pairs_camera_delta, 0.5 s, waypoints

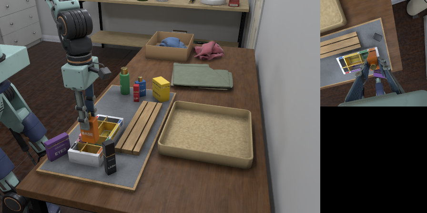R -212 38 854, -1 86 51, -25 49 -84, 30. Camera 1420, 2 -86 -51

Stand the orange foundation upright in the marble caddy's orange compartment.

position x=-4 y=+24 z=+17 rotation rx=+0.0 ry=-0.1 rz=+0.0 grip=-5
